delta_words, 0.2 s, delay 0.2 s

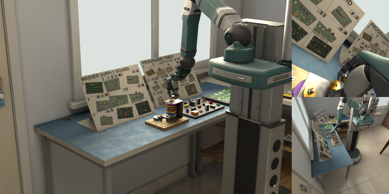R 141 708 2236, 0 100 -1, -49 1 87, 24, tips 15 18 124, 15 72 125, 7 43 74. Base. Camera 1625, 0 31 95, 100 1 0

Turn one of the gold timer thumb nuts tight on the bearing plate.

R left 21 up 1 away 8 ccw 1 close 11t501506500i500500500m500500500 B500500500
